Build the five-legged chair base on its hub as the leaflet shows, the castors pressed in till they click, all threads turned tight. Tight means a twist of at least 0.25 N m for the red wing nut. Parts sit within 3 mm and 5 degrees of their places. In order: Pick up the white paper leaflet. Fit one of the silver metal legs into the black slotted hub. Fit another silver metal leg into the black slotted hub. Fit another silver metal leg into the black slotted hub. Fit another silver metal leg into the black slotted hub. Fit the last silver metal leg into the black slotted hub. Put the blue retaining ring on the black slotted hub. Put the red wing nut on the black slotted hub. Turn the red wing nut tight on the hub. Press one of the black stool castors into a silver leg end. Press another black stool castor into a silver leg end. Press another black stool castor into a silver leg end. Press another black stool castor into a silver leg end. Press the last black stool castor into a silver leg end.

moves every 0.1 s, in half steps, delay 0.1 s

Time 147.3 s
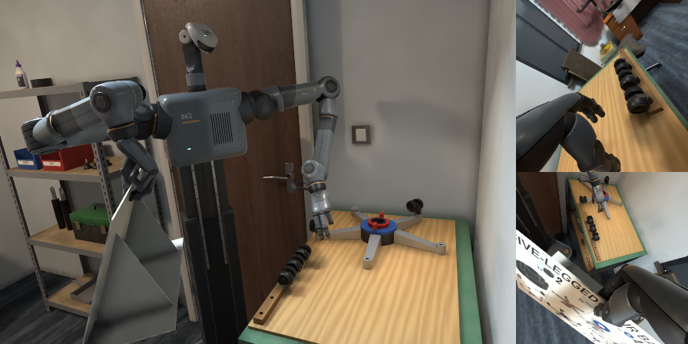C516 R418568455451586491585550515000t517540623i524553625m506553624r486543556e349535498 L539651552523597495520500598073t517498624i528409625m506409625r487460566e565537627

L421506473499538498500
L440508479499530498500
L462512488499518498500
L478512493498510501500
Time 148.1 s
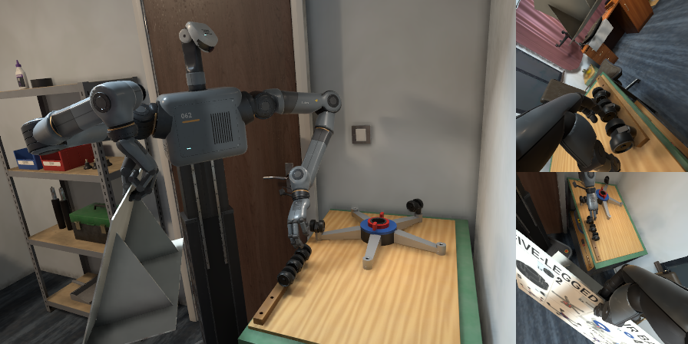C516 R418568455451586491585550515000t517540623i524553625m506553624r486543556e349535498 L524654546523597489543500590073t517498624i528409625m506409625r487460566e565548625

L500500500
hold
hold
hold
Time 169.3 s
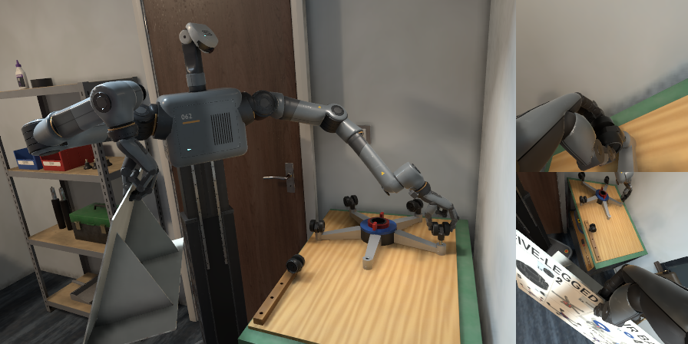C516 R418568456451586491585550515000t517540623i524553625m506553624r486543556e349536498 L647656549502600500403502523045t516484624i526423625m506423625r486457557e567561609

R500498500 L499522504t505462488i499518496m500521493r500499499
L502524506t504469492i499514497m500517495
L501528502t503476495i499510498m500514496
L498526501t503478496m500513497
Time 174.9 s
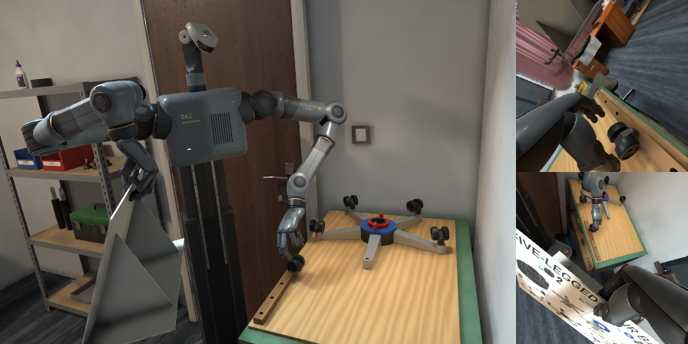C516 R418568456451586491585550515000t517540623i524553625m506553624r486543556e349536498 L515653527521597484561500579072t517498623i528409625m506409625r487460566e567559611

hold
hold
L504512505500490500500
L506524511500482500500
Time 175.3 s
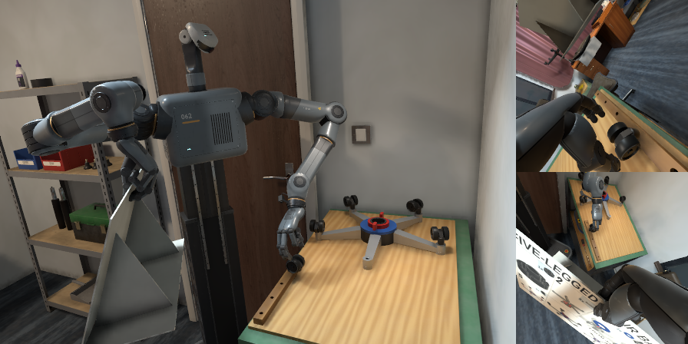C516 R418568455451586491585550515000t517540623i524553625m506553624r486543556e349536498 L515654526521597485560500580072t517498623i528409625m506409625r487460566e566560612

L503540509
L499550504498496501500
L500544500
L498530501
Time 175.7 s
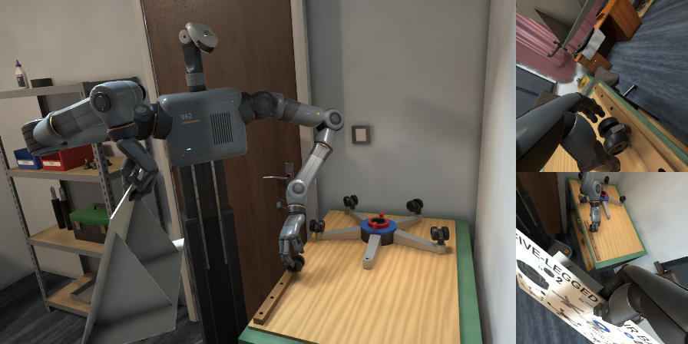C516 R418568456451586491585550515000t517540623i524553625m506553624r486543556e349536498 L516663528521597486554500584072t517498623i528409625m506409625r487460566e563568614

L500514500
hold
hold
hold
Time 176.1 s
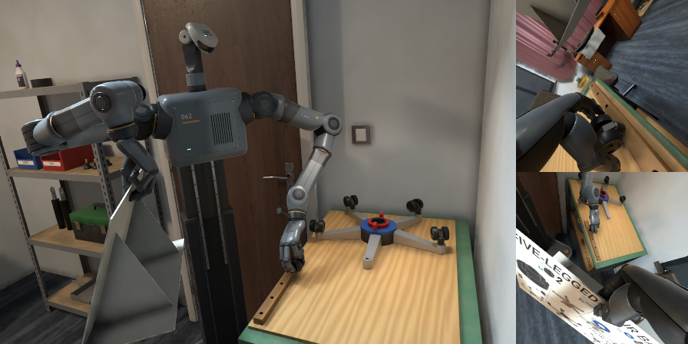C516 R418568455451586491585550515000t517540623i524553625m506553624r486543556e349536498 L516665528521597486554501584072t517498623i528409625m506409625r487460566e562569614

Lt500493500i500505500m500505500
Lt500488500i499511500m500511500
Lt500487500i499512500m500512500
Lt500488500i499512500m500512500
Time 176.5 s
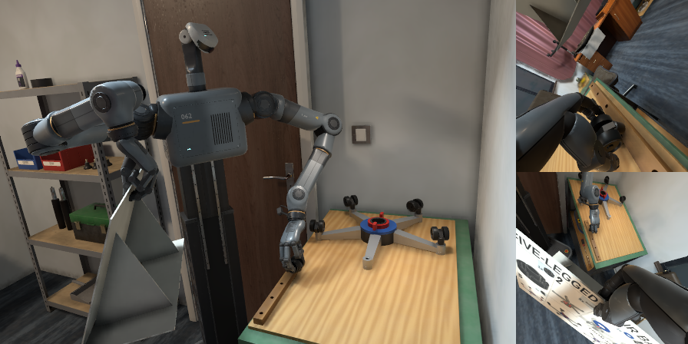C516 R418568455450586491585550515000t517540623i524553625m506553624r486543556e349536498 L516665528521597486554501584057t517489623i527417625m506416625r487460566e562569614

Lt500499500i500500499m500504500
Lt501487498i500507499m500506498r500500499
Lt503465490i499517497m500516494r500500497
Lt506448478i498528494m500526490
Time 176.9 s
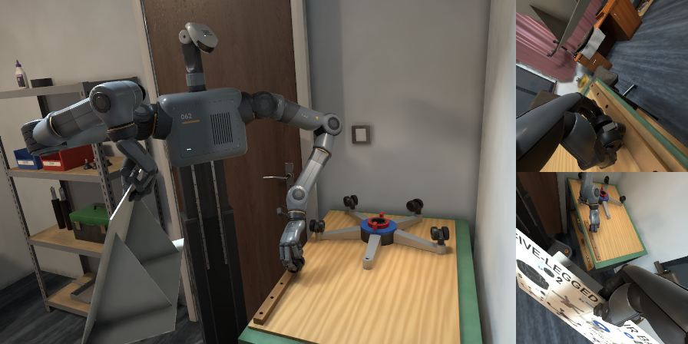C516 R418568455451586491585550515000t517540623i524553625m506553624r486543556e349536498 L516665528521597486554501584048t517484623i527420624m506421625r487460566e562569614

L496488499t506448478i498529493m500527490r500500497
L487468494500498500500t506447475i497533491m500530488r500500497
L466458482501494502500r500500497
L435460465501488504500t509446474i497531491r500500497
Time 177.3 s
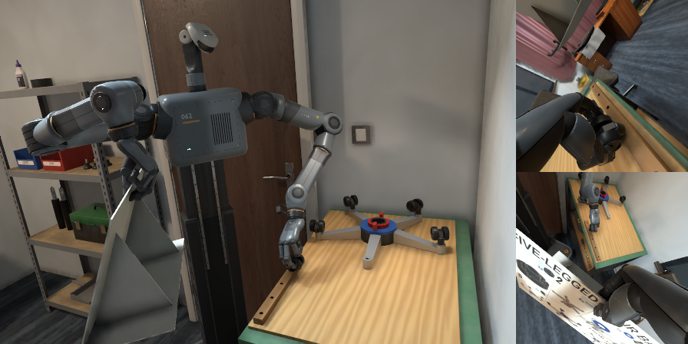C516 R418568456450586491585550515000t517540623i524553625m506553624r486543556e349536498 L514662527522597487553500585045t513483623i526422624m506421624r487460562e563568613

L406466450502484506500t513446476i498526493m500528490r500500497e485554444
L387472437501482508500t518448481i499518495m500523492e468576433
L388486439503480508500t514455485i499516496m500520493r500499498e450586435
L389486441501478508500t510462490i499514497m500516495r500499498e437586433
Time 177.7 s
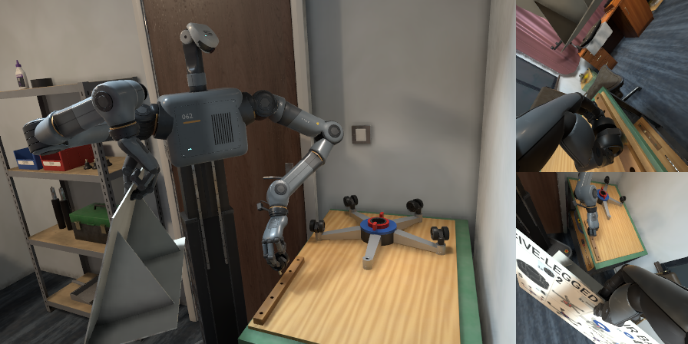C516 R418568455450586491585550515000t517540623i524553625m506553624r486543556e349536498 L495656517519598492542499591045t515486623i526424624m506423624r487460558e557583599

L399486440501478508500t505470493i499512498m500513496e428576428
L408486430501478508500t504466492i499515498m500514496r500499499e422566421
R503496503 L420486416501476508500t503460488i498518497m500517495r500498499e419552420
L434486402501474508500t504452482i498523494m500522492e421536420
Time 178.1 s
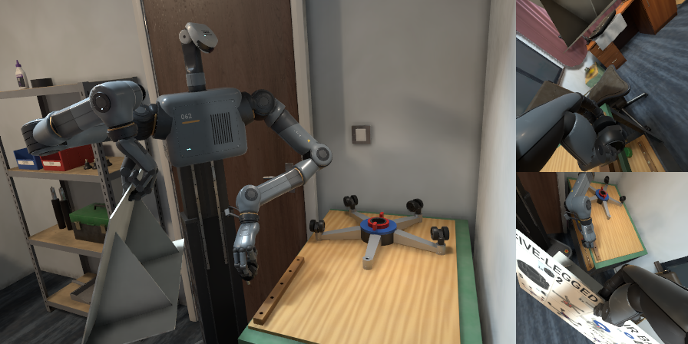C516 R418568456450586491585550515000t517540623i524553625m506553624r486543556e349536498 L473654503515599496526500597046t519485624i526423625m506423625r487458557e540597582

L454486391501476510500t505448478i498527493m500525491
L473488387501476510500t506446476i498528493m500527490
R501498502 L493488384499476509500
L508486383499478509500t506448477i498527493m500526490e452484428
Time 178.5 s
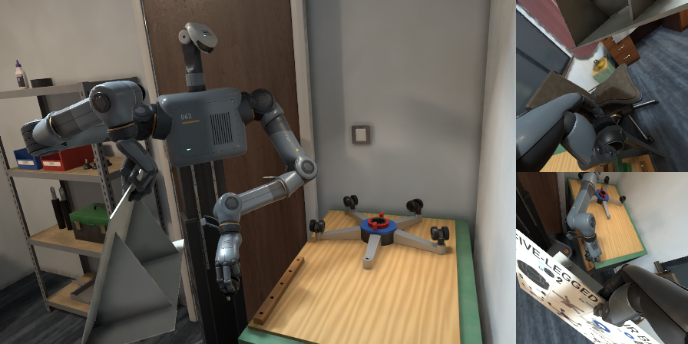C516 R418568455451586491585550515000t517540623i524553625m506553624r486543556e349536498 L464651479509600500507499600045t518484624i526423625m506423625r486457556e525599566

Rt507539477 L516488387499480509500t506451480i498525494m500524491e459476430
L518490392498480507500t505454483i498523494m500522492e459472436
L516492406498482505500t505457485i498521495m500521493
L514494423498488505500t504459487i498520496m500520494
